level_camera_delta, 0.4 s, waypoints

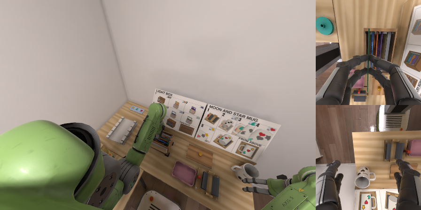R 490 638 51, 0 100 0, -90 0 43, 126, tips 18 -74 147, 18 74 147, -18 74 147, -18 -74 147. L -3 658 362, 0 100 0, 44 0 90, 0, tips 18 6 146, 18 -7 146, -18 -7 146, -18 6 147. Base. Head 26 45. Camera 1681, 0 71 70, 100 0 0

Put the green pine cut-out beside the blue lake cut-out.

R500499500500500500500 L500558501500499500500t500488494i500519490m500520490r500481490 B500500499 E498500
